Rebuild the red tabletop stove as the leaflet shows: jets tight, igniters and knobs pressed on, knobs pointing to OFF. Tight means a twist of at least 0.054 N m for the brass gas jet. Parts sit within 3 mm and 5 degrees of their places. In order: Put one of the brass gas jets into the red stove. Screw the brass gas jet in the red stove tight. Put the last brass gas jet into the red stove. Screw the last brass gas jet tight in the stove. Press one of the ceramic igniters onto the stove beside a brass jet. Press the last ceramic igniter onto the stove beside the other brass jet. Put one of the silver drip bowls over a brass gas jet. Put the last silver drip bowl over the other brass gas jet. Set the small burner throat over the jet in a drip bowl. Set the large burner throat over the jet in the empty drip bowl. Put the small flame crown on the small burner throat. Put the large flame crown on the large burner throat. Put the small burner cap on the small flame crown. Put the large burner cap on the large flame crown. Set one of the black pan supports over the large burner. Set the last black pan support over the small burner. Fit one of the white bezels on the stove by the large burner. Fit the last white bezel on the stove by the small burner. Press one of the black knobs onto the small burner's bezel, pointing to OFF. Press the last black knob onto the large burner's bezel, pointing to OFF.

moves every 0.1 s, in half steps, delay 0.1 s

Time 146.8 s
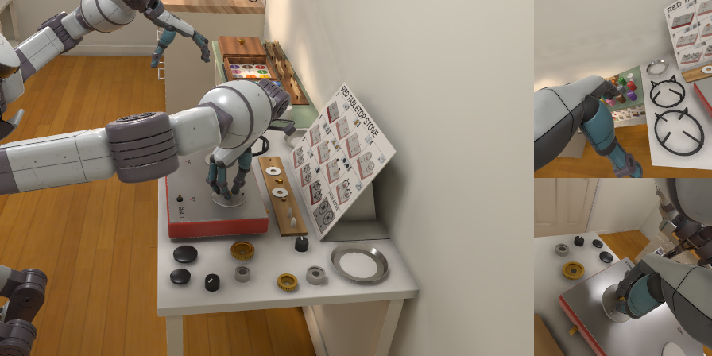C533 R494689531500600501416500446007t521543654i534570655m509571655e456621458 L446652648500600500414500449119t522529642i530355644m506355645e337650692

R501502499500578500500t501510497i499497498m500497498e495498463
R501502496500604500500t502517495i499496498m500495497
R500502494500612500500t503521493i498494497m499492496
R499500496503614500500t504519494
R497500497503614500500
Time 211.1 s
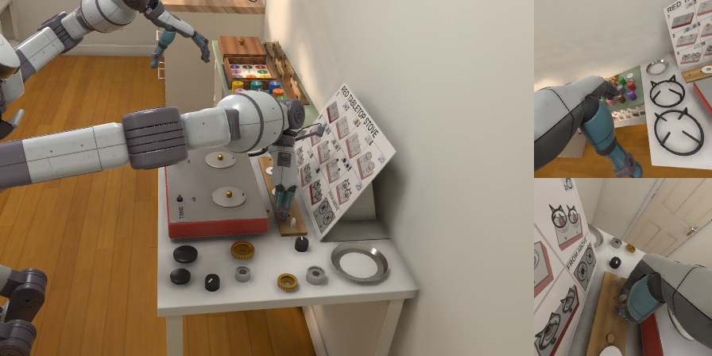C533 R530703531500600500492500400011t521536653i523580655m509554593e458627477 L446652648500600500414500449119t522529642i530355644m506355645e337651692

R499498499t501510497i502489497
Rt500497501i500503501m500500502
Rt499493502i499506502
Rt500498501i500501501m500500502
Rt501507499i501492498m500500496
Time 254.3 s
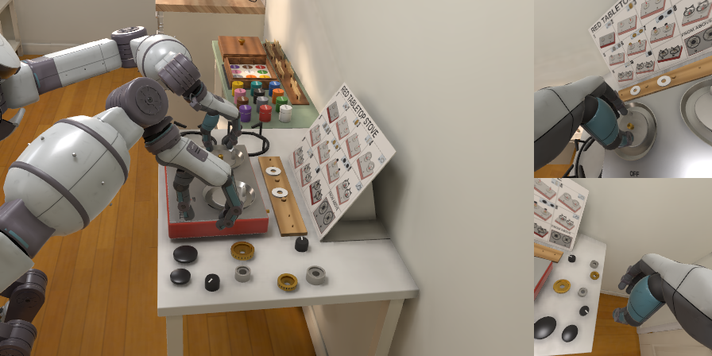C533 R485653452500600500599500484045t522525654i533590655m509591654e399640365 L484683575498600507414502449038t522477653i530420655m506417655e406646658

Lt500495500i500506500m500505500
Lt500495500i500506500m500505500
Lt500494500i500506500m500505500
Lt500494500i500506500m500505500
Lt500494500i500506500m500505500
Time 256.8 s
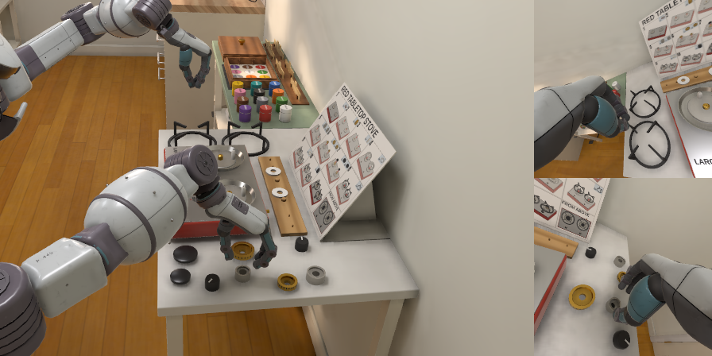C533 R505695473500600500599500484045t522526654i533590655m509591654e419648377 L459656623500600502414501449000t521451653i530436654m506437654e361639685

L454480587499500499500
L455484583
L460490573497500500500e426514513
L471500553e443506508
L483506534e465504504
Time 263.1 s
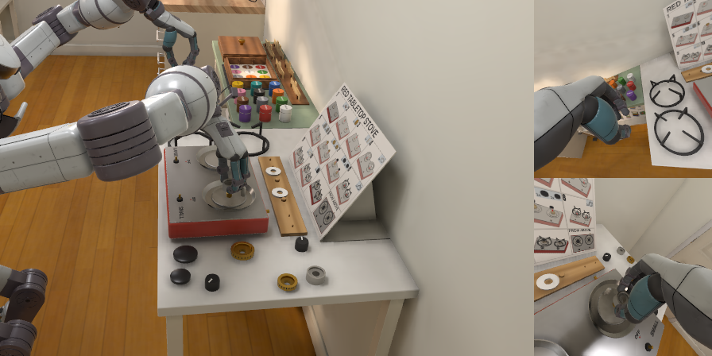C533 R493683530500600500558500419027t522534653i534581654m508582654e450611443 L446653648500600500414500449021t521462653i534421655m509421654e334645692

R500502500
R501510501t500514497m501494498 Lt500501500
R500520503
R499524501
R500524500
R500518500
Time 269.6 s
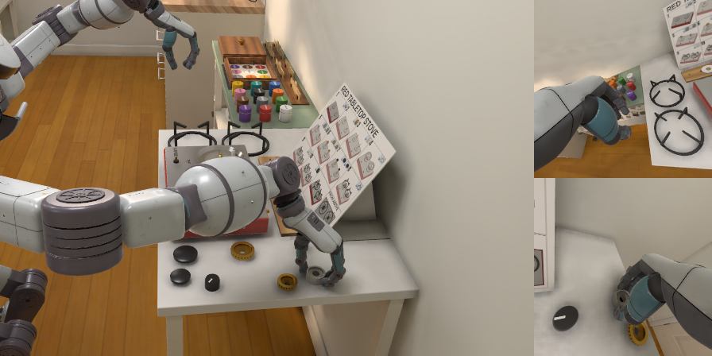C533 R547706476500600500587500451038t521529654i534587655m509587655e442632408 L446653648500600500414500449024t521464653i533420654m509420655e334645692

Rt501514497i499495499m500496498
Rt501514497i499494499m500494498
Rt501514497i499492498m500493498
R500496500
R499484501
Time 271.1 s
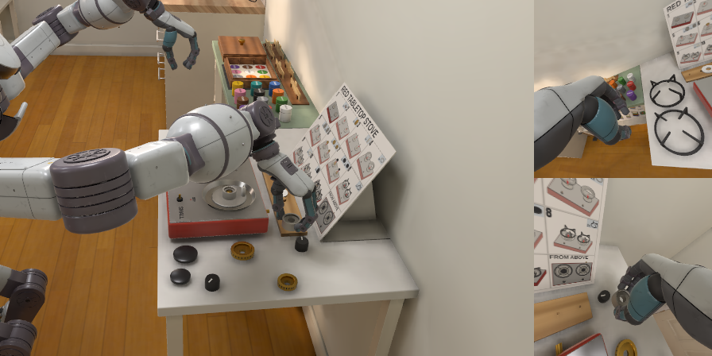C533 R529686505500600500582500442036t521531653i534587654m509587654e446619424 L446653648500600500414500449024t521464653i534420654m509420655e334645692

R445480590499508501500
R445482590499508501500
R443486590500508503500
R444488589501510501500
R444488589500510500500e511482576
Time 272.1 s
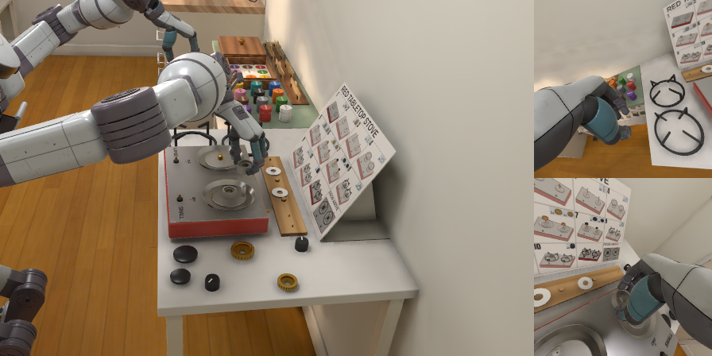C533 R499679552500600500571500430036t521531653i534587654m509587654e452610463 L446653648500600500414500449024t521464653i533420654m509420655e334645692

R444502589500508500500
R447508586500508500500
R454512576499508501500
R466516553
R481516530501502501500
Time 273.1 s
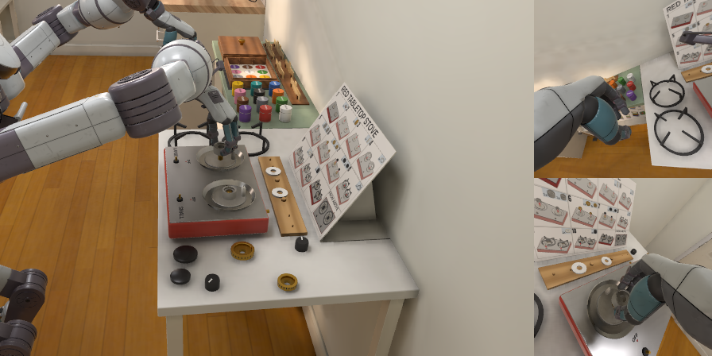C533 R484683577500600500565500424036t521531653i534587654m509587654e452613486 L446653648500600500414500449024t521464653i533420654m509420655e334645692

R500500500
hold
hold
R499512501e499498504
R497522503
R500526503
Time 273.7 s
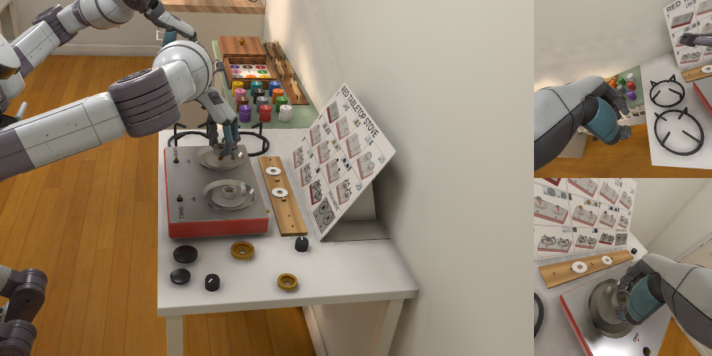C533 R483685577500600500565500424036t521531653i534587654m509587654e452613486 L446653648500600500414500449024t521464653i534420654m509420655e334645692

R501524501
R500520500
R499514499
hold
R500502500
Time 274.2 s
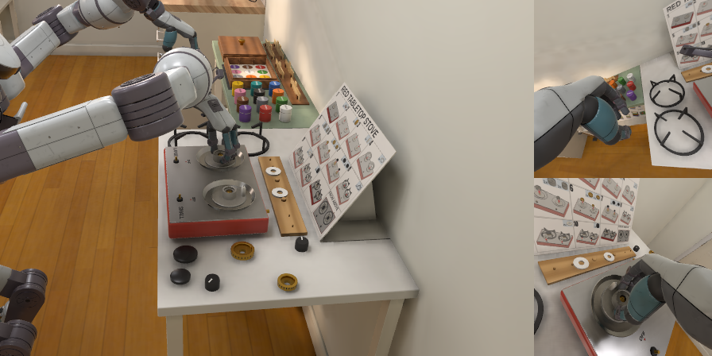C533 R483689577500600500565500424036t521531653i534587654m509587654e453615487 L446653648500600500414500449024t521464653i533420654m509420655e334645692

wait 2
Rt501507499i500497500m500497499
Rt501500500i500500501m500499500
Rt500499500i500501500m500501500
hold
Rt500499500i500501499m500501500
Ri500501500m500501500
Rt500496500i500504500m500504500
Rm500505500
Rt500496500i500502500m500503500
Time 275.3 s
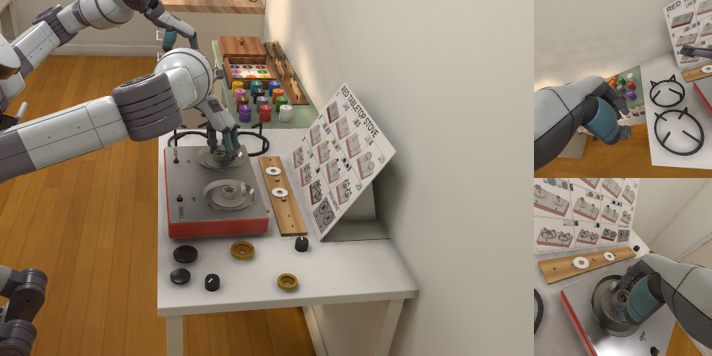C533 R483690577500600500565500424044t521526653i534591654m509591654e453615487 L446653648500600500414500449024t521464653i533420654m509420655e334645692

Rt500498500
R500498500m500499500
hold
R500490500
R500474500
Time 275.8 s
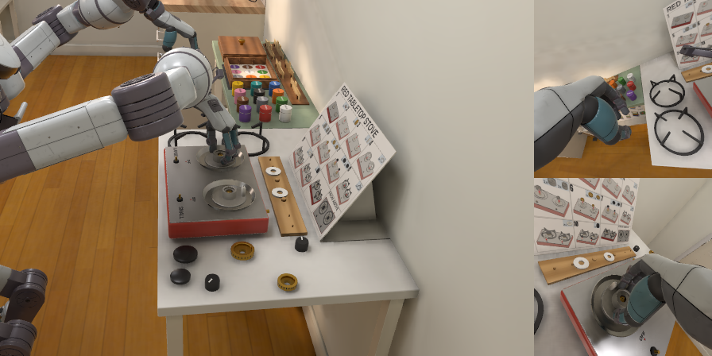C533 R483689577500600500565500424047t521524653i534592654m509592654e453615487 L446653648500600500414500449024t521464653i533420654m509420655e334645692

R503460494t500496500i500504500m500503500
R507452482m500504500
R519456456500498500500
R533468428499494499500
R542482408499492499500
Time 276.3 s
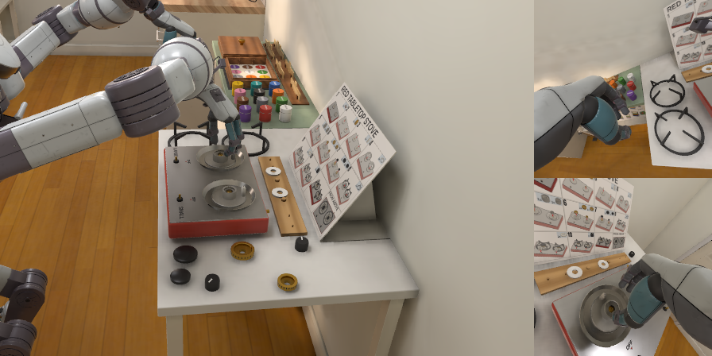C533 R487678569500600500567500426055t521520653i534596654m509596654e452610477 L446653648500600500414500449024t521464653i533420654m509420655e334645692

R543490401500490500500
R543498401500490500500e497498400
R543502401500492500500e491496402
R543506401500492500500
R543506401499490499500
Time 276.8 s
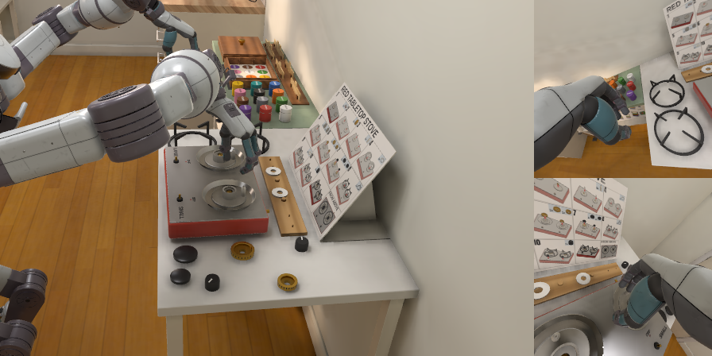C533 R499678542500600500573500432055t521520653i534596654m509596654e450609451 L446653648500600500414500450024t521464653i533420654m509420655e334645692

R543510401499490499500
R542510403500492500500
R542512403500492500500
R543514401499492499500e477516416
R543516401499492499500e474516419
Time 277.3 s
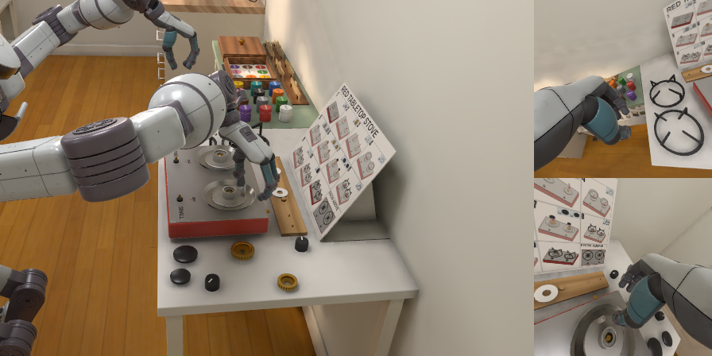C533 R510681516501600499579499438055t521520653i534596654m509596654e446614427 L446653648500600500414500449024t521464653i533420654m509420655e334645692

R542516403500490500500e472522421
R542520403500490500500e471522425
R542522403499492499500
R542522406500492497500
R542526406501492499500
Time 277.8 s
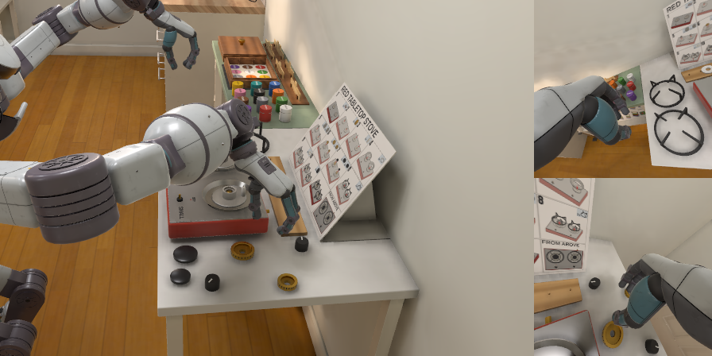C533 R522686490501600499584498445055t521520653i534596654m509596654e438620407 L446653648500600500414500450024t521464653i533420654m509420655e334645692

R540528407500492500500
R538532413499492499500e472526449
R530532431500494497500e476522459
R517528458501496499500e485518473
R509520480e493510487
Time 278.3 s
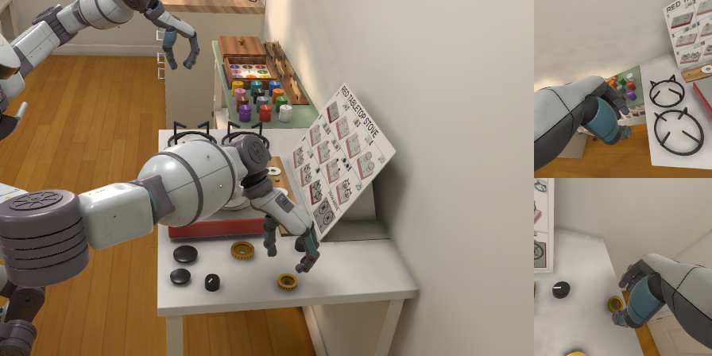C533 R530694470501600499587498451055t521520653i534596654m509596654e432627395 L446653647500600500414500449024t521464653i533420654m509420655e334645692

R504510493
R501502499499500499500
hold
hold
hold
hold
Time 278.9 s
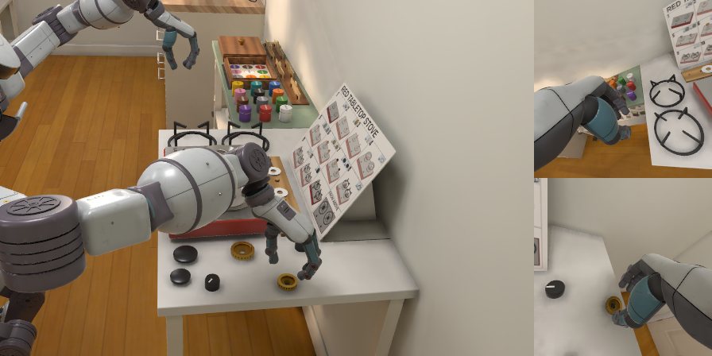C533 R531695469502600499587498451055t521520653i534596654m509596654e432628395 L446653648500600500414500449024t521464653i534420654m509420655e334645692

hold
R499516499
R499534499
R499544499
R500542500t500503500i500499500m500498500
R500534500t500502500i499500500m500499500
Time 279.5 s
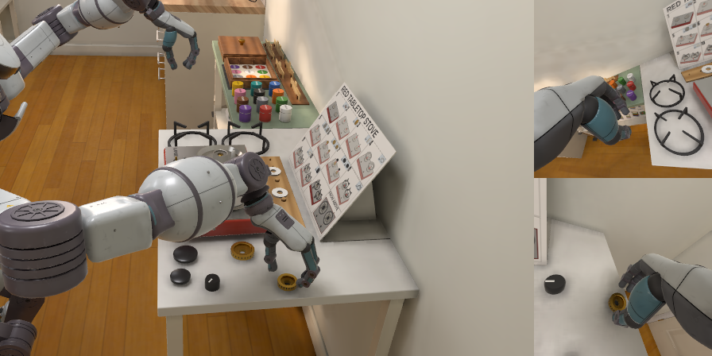C533 R531703469502600499587498451054t521521653i534596654m509596654e432631395 L446653648500600500414500449024t521464653i533420654m509420655e334645692

R500524500t501505500i500498500m500498500
Rt500501500i500499500
Ri500501500m500500501
Rt500505499i500498500m500497500
Rt501510499i500496500m500495499
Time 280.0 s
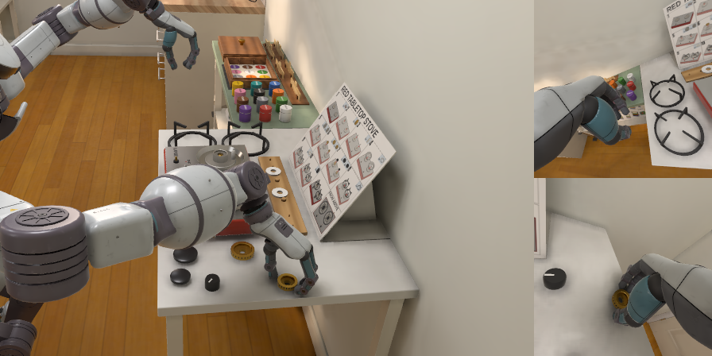C533 R531706469502600499587498451051t521524653i534595654m509594655e433632395 L446653648500600500414500449024t521464653i533420654m509420655e334645692

Rt500500501i500499500m500498499
Rt500497500i500498500m500497500
Ri500496500m500501500
hold
Rt500499500i500496500
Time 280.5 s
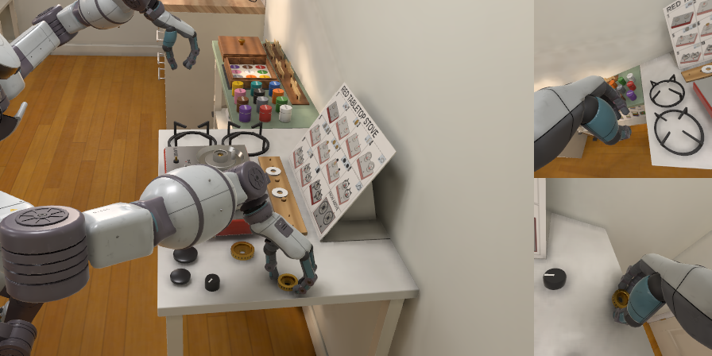C533 R531706469502600499587498451045t521525653i534589654m509591654e433632395 L446653648500600500414500449024t521464653i533420654m509420655e334645692

Rt500502500i500499500m500499500
Rt500508499i500498499m500496499
Rt501513498i499496499m500493499
Rt501513498i499495499m500494499
Ri499493499m500494499
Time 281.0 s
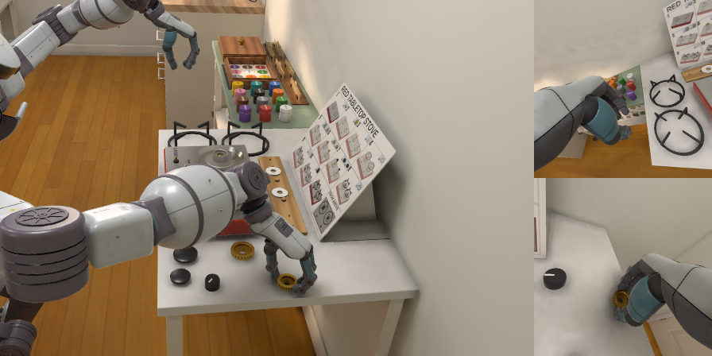C533 R531706469502600499587498451038t522529652i533588654m509588654e433632395 L446653648500600500414500449024t521464653i534420654m509420655e334645692

Rt501511498
R499492501i500492499m500494499
R497478506t501512498
R489464520500504500500i499493499
R474454539500506500500t501510498i499495499m500495499e508468523
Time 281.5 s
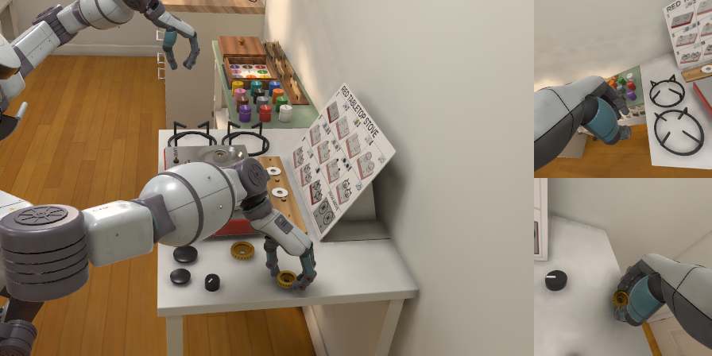C533 R530703470502600499587498451038t522529653i534587654m509588654e433632395 L446653648500600500414500449024t521464653i533420654m509420655e334645692

R463450559500510500500t501509499m500496499
R457450570500512500500t501510498
R454456579499512501500t501512498i499494499m499495498
R453460580499514501500m499494498
R450464583499514501500t501514497i499492498m500493498e526466561
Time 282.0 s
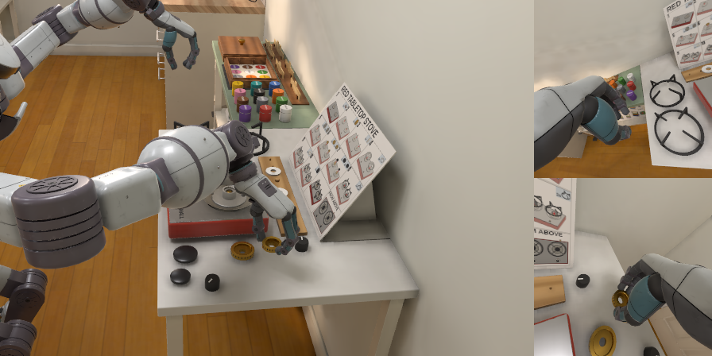C533 R520691487502600499582497442038t522529653i534587655m509588654e436624403 L446653648500600500414500449024t521464653i533420654m509420655e334645692

R450466583500514500500e525464565
R448466584500514500500e525466568
R448470584500514503500e525470571
R448474584500512503500e523472575 L500500500
R450476586499514501500
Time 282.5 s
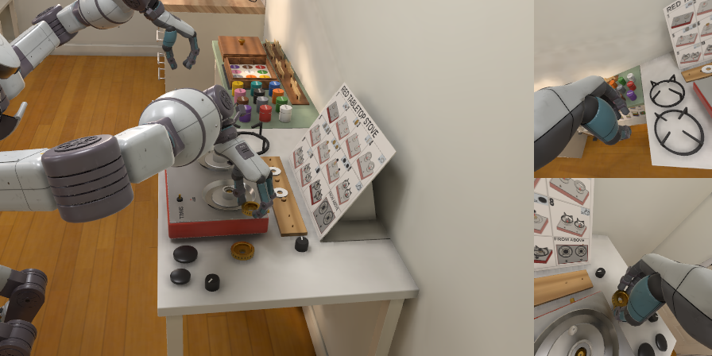C533 R506683509502600499574498432037t522529653i534587654m509587654e443615420 L446653648500600500414500449024t521464653i533420654m509420655e334645692

R450478583499514501500
R451484579501512501500
R460494565501510501500
R474502542
R488506523499504501500
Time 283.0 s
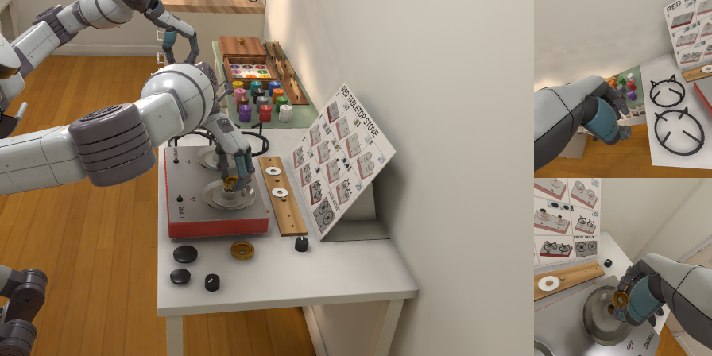C533 R493679529502600498566497425037t522529653i534587654m509587654e449611440 L446653648500600500414500449024t521464653i533420654m509420655e334645692

R496504507
R497502503
hold
hold
hold
hold
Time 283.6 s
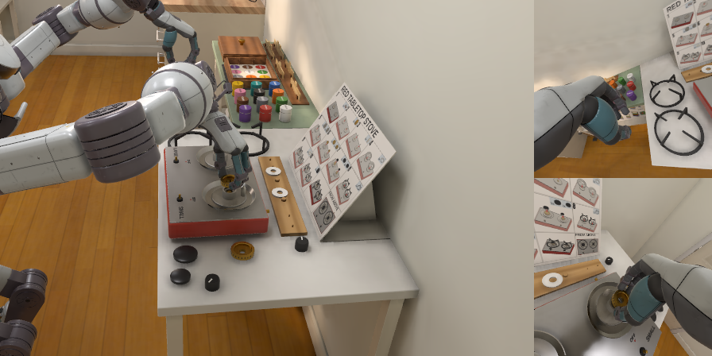C533 R493680530501600498565497424037t522529653i534587654m509587654e449611442 L446653648500600500414500449024t521464653i534420654m509420655e334645692

hold
R503506500500500503500
R503516500499500504500e503502509
R501522501
R499520501
R500516500
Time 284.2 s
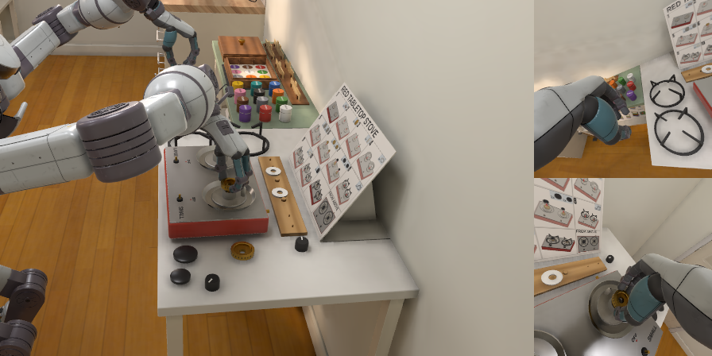C533 R493683531499600497565498424037t522529653i534587654m509587654e450612443 L446653648500600500414500449024t521464653i533420654m509420655e334645692

R499512499
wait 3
Rt501511498i499495499m500495499
Rt500504500i500498500m500498500
Rt500499500i500501500m500501500
hold
Rt500499500i500501500m500501500
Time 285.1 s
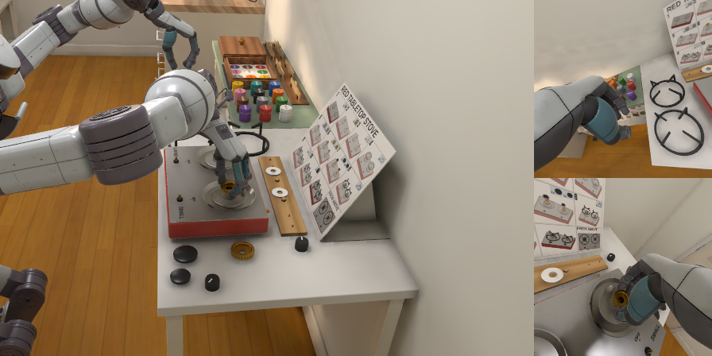C533 R493685530500600497565498424041t522527653i534588654m509589654e450613443 L446653648500600500414500449024t521464653i533420654m509420655e334645692

Ri500501500m500501500
Rt500497500i500503500m500503500
Rt500496500i500504500m500504500
Ri500503500m500503500
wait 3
R501496501
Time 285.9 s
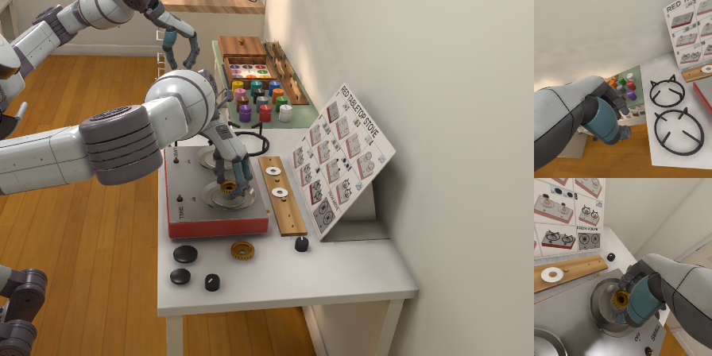C533 R493685530500600497565498424049t521523653i534592654m509593654e450613443 L446653648500600500414500449024t521464653i533420654m509420655e334645692

R501480501i500501500
R501466496500498500500t500499500m500501500
R507462470500492500500t500495500i500505500m500505500
R518470441500484500500t500492500i500508500m500508500
R525486414501478499500t500493500m500507500e468500402
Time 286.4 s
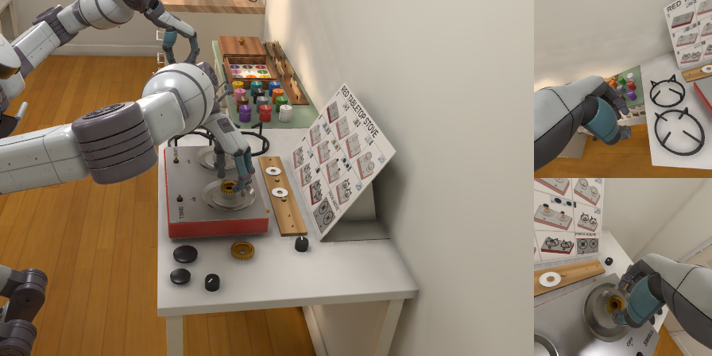C533 R495678525500600497569498428058t521519653i534597654m509597654e447611436 L446653648500600500414500449024t521464653i533420654m509420655e334645692

R529506398501474499500e463514388
R531522397501472499500t500498500e460528382
R529538401501472499500e459540386
R525554417501478499500e466544408
R518566435501482499500e474546430
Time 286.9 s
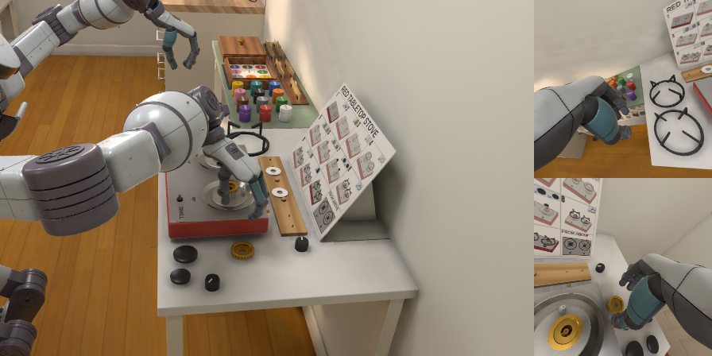C533 R502684501501600498584498445066t521514653i534601654m509601654e439616412 L446653648500600500414500450024t521464653i533420654m509420655e334645692

R512558463e485534456
R504544484501496499500e496524482
R501522499
R500508500
hold
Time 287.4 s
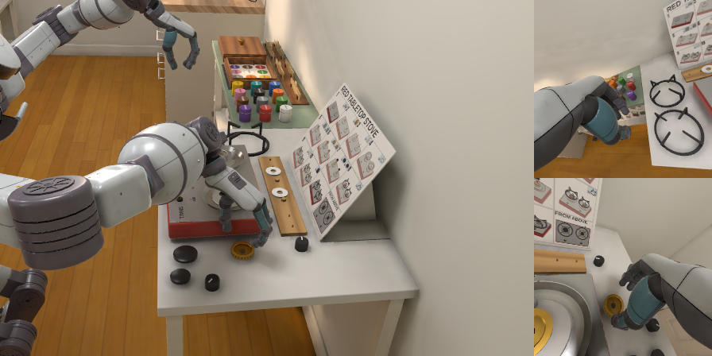C533 R504695494502600499587498451066t521514653i534601654m509601654e436624402 L446653648500600500414500449024t521464653i533420654m509420655e334645692

hold
hold
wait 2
R499518499
R499536499
R500546497
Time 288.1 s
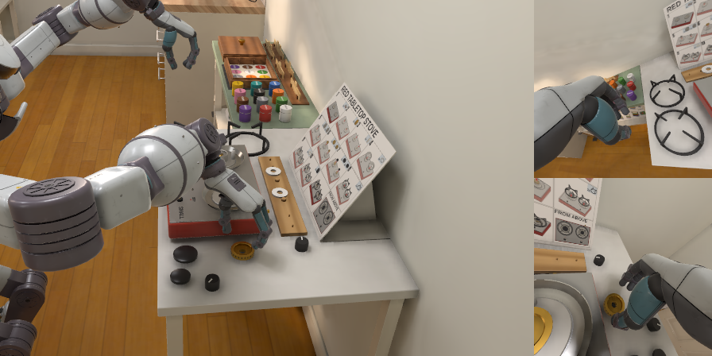C533 R504699494502600499587498451066t521514653i534601654m509601654e436626402 L446653648500600500414500449024t521464653i533420654m509420655e334645692

R501542499t500502500i500498500m500498500
R500534500i500499500m500499500
R499524501t501507500i499497500m500497500
Rt500503500i500498500
R500504500t500504500i500497500m500497500
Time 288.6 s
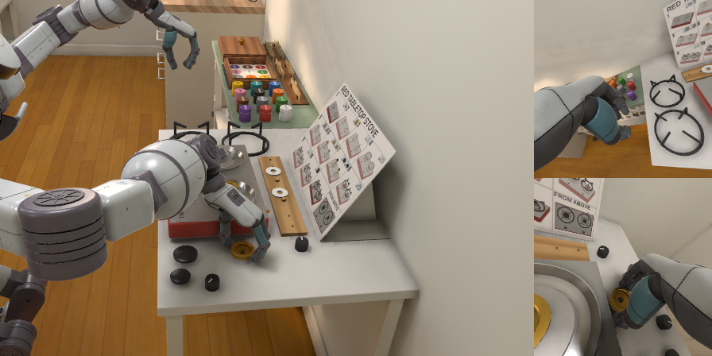C533 R504706494502600499587498451059t522519653i534598654m509599654e438629402 L446653648500600500414500449024t521464653i533420654m509420655e334645692

Rt500499500i500499500m500499500
Rt500502500i500497500m500497500
Rt500504500i500495500m500495500
hold
Rt500499500i500501500m499500500
Rt500505500i500499500m500499500
Rt500510499i499496500m500496499
Rt501515497i499493499m500493498
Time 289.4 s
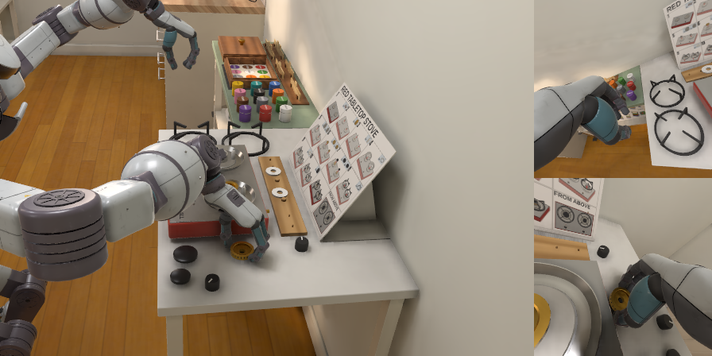C533 R504706494502600499587498451053t522521654i534595655m509595655e438629402 L446653648500600500414500449024t521464653i533420654m509420655e334645692

Rt501513498i499493499
Rt501514498i499491499m500492499
Rm500492499
R500490500e499488504
R500474500
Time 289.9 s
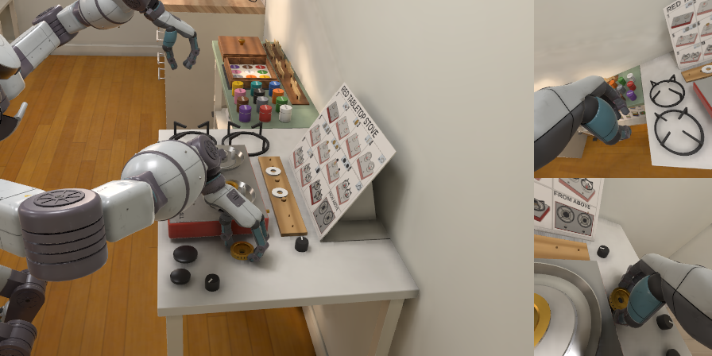C533 R504706494502600499587498451050t522522653i533594655m509593655e437628402 L446653648500600500414500449024t521464653i533420654m509420655e334645692

R499448504
R497424511
R494410525
R491404540499502501500e504452533
R487412558499504501500e511446548
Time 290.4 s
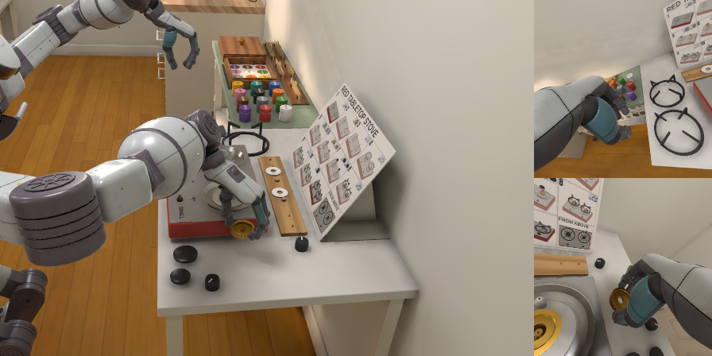C533 R503689497502600499587498451050t522522653i533593655m509593655e436623403 L446653648500600500414500449024t521464653i533420654m509420655e334645692

R484422575500506500500e519450565
R481440586500506500500e525456577
R478454595500506500500e526460587
R476466599e527466596
R474476602497506500500e526470598
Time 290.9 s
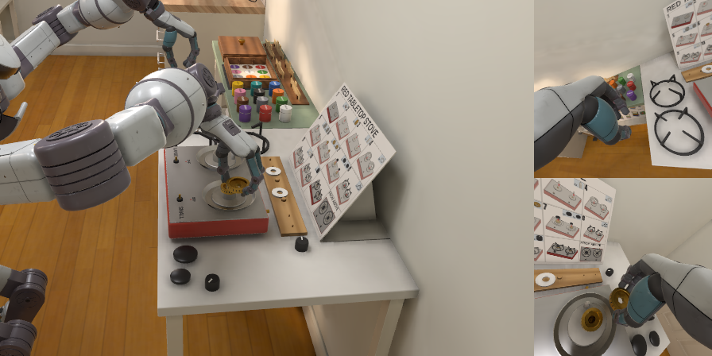C533 R498673519502600499584498446050t522522653i533593655m509593655e441610421 L446653648500600500414500449024t521464653i533420654m509420655e334645692

R475484603500506500500
R474494604500506500500
R475500603500506500500
R474508604500506500500e516492605
R474514604500506500500e512496606
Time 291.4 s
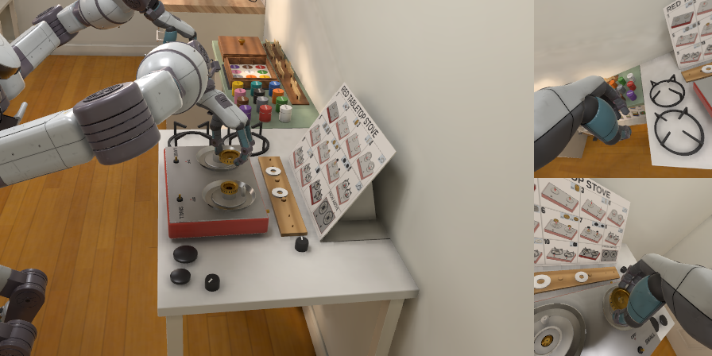C533 R490671549501600498581498441050t522522653i533593655m509593655e449605453 L446653648500600500414500449024t521464653i533420654m509420655e334645692

R474518604501506499500e509502606
R475524597501506499500
R477526590
R481530572500504500500
R488526545
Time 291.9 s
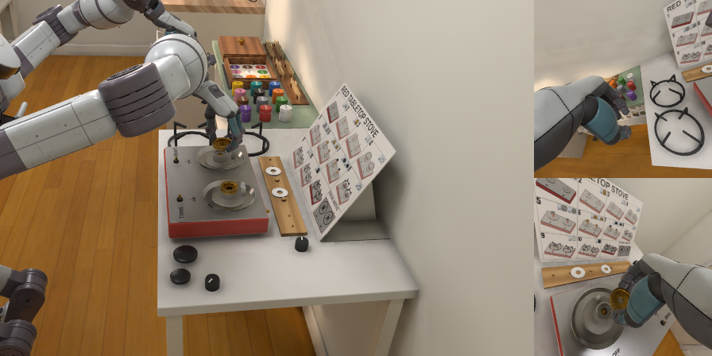C533 R484677574502600498578498437050t522522653i533593655m509593655e451608479 L446653648500600500414500449024t521464653i533420654m509420655e334645692

R494518523
R499508507
hold
R500498500
hold
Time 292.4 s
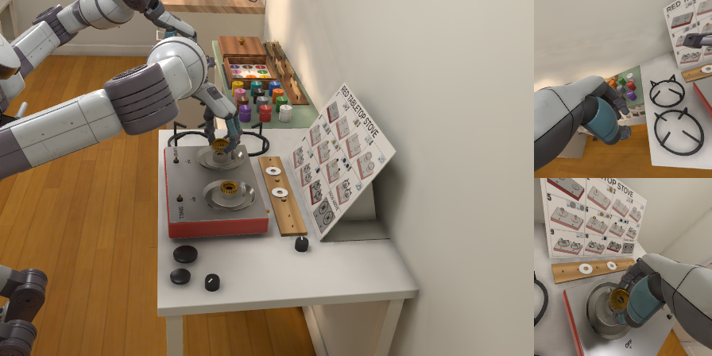C533 R484680577502600498577498437050t522522653i533593655m509593655e451610482 L446653648500600500414500449024t521464653i533420654m509420655e334645692

hold
hold
Rt500515498i500493499
hold
hold
R499510499
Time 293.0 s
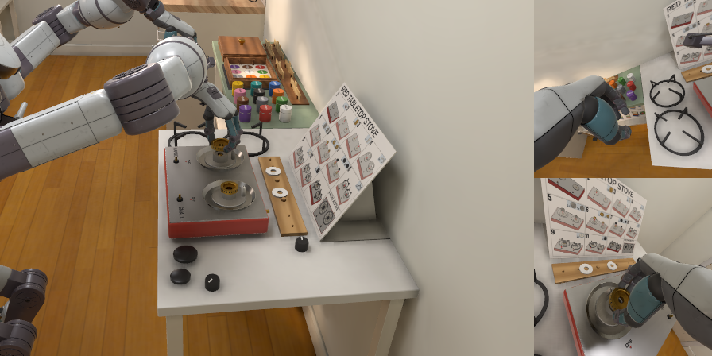C533 R484680577502600498577498437050t521522653i534593655m509593655e451610482 L446653648500600500414500449024t521464653i533420654m509420655e334645692

R499518499
R499522499
R500518500
R499516501
R499510501
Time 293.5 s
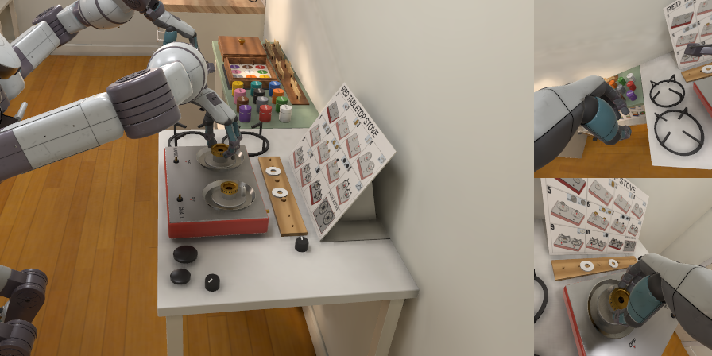C533 R483685577502600498577498437050t521522653i534593655m509593655e452612483 L446653648500600500414500449024t521464653i533420654m509420655e334645692

R500506500
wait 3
Rt500508499i499497499m500497499
Rt501500500i500500501m500499500
Rt500499500i500501500m500501500
hold
Rt500499500i500501500m500501500
R500500500i500502500m500502500
Rt500496500i500505500m500505500
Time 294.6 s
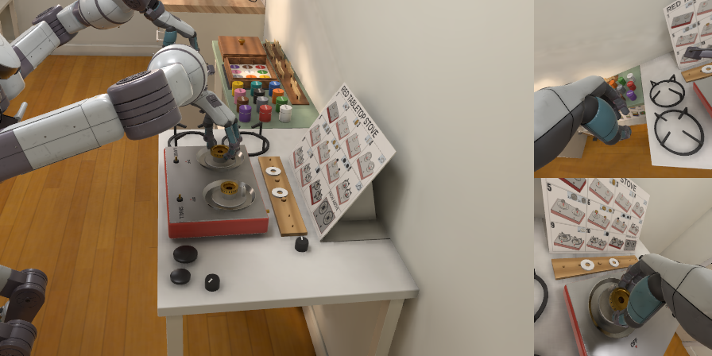C533 R483686577502600498577498437055t521520654i534595655m509595655e452612483 L446653648500600500414500449024t521464653i534420654m509420655e334645692

Rt500495500
Rt500497500
hold
Rt500501500i499500500
hold
R500490500
R500474500
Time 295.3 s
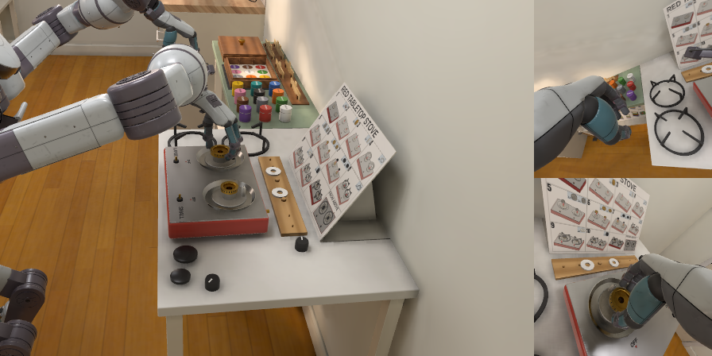C533 R483685577502600498577498437062t521517653i533600655m509599655e452612483 L446653648500600500414500449024t521464653i534420654m509420655e334645692

R499460487500502500500t500504500i500496500m500497500
R496456465t500503500i500498500m500498500
R492464435500502500500t501508499i500497499m500496499
R490480409500504500500t500501500i500499500m500498500e495480415
R488492397501506501500t500504500i500497500m500497500e492482404
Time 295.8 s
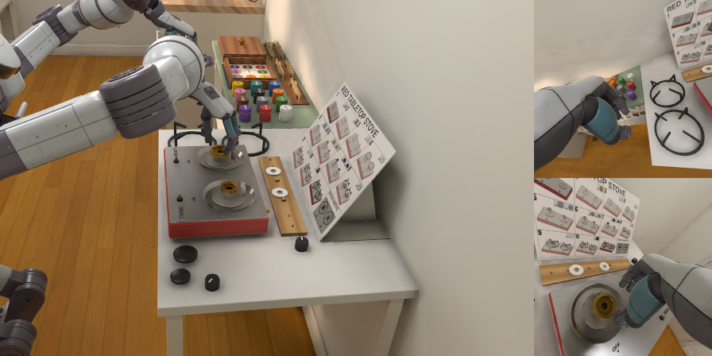C533 R482676567502600498576497436054t522522653i533596654m509596654e451608475 L446653648500600500414500449024t521464653i533420654m509420655e334645692

R487500392500506503500t500498500i501500500m500501500
R487504392499506501500m500501500
R487508392i500501500m500501500
R488510394499504501500t500499500
R487514392499506501500e480508402
